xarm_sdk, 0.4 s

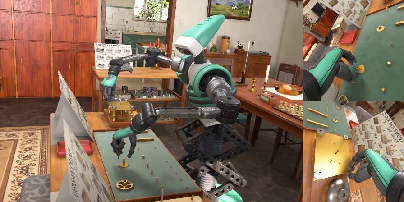R 589 -94 118, 1 -1 -100, 44 90 -1, 30, tips 15 24 124, 24 69 125, 6 69 125, -10 40 66, -22 39 59. L 528 504 64, 0 0 -100, -81 58 0, 30, tips 15 -24 124, 24 -69 125, 6 -69 125, -10 -40 66, -22 -39 60. Base. Camera 603 1579 595, -15 -95 -27, -99 13 8
right.set_servo_cartesian([588.9, -94.0, 118.2, -179.5, 0.7, 153.7])
right.set_gripper_position(267)
right.move_thumb(14.6, 23.9, 124.3)
right.move_index(23.5, 68.8, 125.2)
right.move_middle(6.0, 69.2, 125.1)
right.move_ring(-9.8, 40.0, 65.8)
right.move_little(-21.5, 39.2, 59.3)
left.set_servo_cartesian([527.9, 504.1, 63.7, -180.0, -0.1, -125.5])
left.set_gripper_position(263)
left.move_thumb(14.6, -24.4, 124.2)
left.move_index(23.7, -69.1, 125.3)
left.move_middle(6.2, -69.0, 124.9)
left.move_ring(-9.6, -40.3, 66.1)
left.move_little(-21.7, -39.3, 59.5)
base.move(0.0, 0.0, 0.0)

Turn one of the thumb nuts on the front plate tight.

right.set_servo_cartesian([589.0, -93.1, 116.8, -179.7, -0.2, 202.5])
right.set_gripper_position(265)
right.move_thumb(14.8, 23.7, 124.3)
right.move_middle(6.0, 68.6, 125.0)
right.move_ring(-9.8, 40.0, 65.9)
right.move_little(-21.3, 38.8, 59.5)
left.set_servo_cartesian([527.9, 504.4, 63.2, -180.0, -0.1, -125.5])
left.set_gripper_position(265)
left.move_thumb(14.9, -24.7, 124.3)
left.move_index(23.2, -69.1, 125.5)
left.move_middle(6.2, -68.2, 124.7)
left.move_ring(-9.6, -40.3, 65.8)
left.move_little(-21.6, -39.3, 59.6)
base.move(-0.1, 0.1, 0.0)
